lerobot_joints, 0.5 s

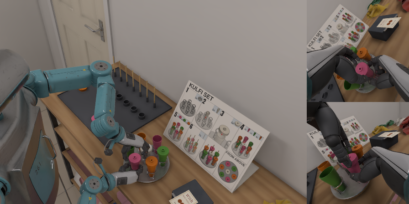R joints 40 22 -78 109 -23 -54 142, 456 76 67, 31 84 -44, 94 -35 0, 15, tips 15 26 124, 16 68 125, 6 45 63. L joints 89 27 -94 119 45 -95 102, 461 78 126, 0 -1 -100, -98 -19 0, 55, tips 15 -11 125, 21 -82 126, 4 -81 125. Torso joints 338. Base. Camera 463 -661 1083, 7 74 -67, 100 -9 1
{"right_j1.pos": 40.3, "right_j2.pos": 22.3, "right_j3.pos": -77.9, "right_j4.pos": 109.1, "right_j5.pos": -22.6, "right_j6.pos": -54.2, "right_j7.pos": 142.4, "right_grip.pos": 16, "right_thumb_x.pos": 15.4, "right_thumb_y.pos": 25.9, "right_thumb_z.pos": 124.3, "right_index_x.pos": 15.5, "right_index_y.pos": 68.1, "right_index_z.pos": 125.0, "right_middle_x.pos": 6.3, "right_middle_y.pos": 44.5, "right_middle_z.pos": 62.9, "left_j1.pos": 88.7, "left_j2.pos": 27.2, "left_j3.pos": -93.9, "left_j4.pos": 118.6, "left_j5.pos": 44.7, "left_j6.pos": -94.5, "left_j7.pos": 102.2, "left_grip.pos": 57, "left_thumb_x.pos": 15.0, "left_thumb_y.pos": -11.5, "left_thumb_z.pos": 124.5, "left_index_x.pos": 21.3, "left_index_y.pos": -81.9, "left_index_z.pos": 125.7, "left_middle_x.pos": 3.8, "left_middle_y.pos": -81.2, "left_middle_z.pos": 125.1, "t1.pos": 338.5, "forward.pos": 0.0, "left.pos": 0.0, "turn_left.pos": 0.0}

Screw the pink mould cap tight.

{"right_j1.pos": 40.3, "right_j2.pos": 22.3, "right_j3.pos": -78.0, "right_j4.pos": 108.9, "right_j5.pos": -22.6, "right_j6.pos": -54.1, "right_j7.pos": 142.4, "right_grip.pos": 0, "right_thumb_x.pos": 16.0, "right_thumb_y.pos": 48.0, "right_thumb_z.pos": 117.9, "right_index_x.pos": 18.2, "right_index_y.pos": 46.8, "right_index_z.pos": 118.2, "right_middle_x.pos": 6.3, "right_middle_y.pos": 44.6, "right_middle_z.pos": 62.9, "left_j1.pos": 90.2, "left_j2.pos": 17.6, "left_j3.pos": -96.8, "left_j4.pos": 109.2, "left_j5.pos": 52.9, "left_j6.pos": -107.2, "left_j7.pos": 126.3, "left_grip.pos": 42, "left_thumb_x.pos": 15.1, "left_thumb_y.pos": -19.5, "left_thumb_z.pos": 124.6, "left_index_x.pos": 21.3, "left_index_y.pos": -72.4, "left_index_z.pos": 125.8, "left_middle_x.pos": 3.8, "left_middle_y.pos": -72.6, "left_middle_z.pos": 125.1, "t1.pos": 338.6, "forward.pos": 0.0, "left.pos": -0.1, "turn_left.pos": 0.0}
